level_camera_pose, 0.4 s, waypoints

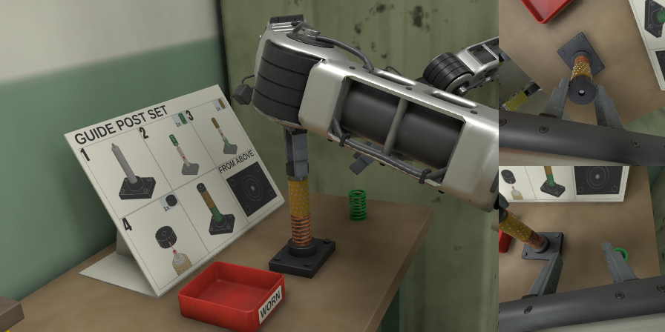R 173 310 915, -68 71 19, 27 0 96, 58. L 53 278 824, 0 100 0, -20 0 98, 36. Camera 454, -3 31 95, 100 9 0
R543577479432571519527500596058 L513570456500600500480500598036

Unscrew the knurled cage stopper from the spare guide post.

L513569456500600500410500544000
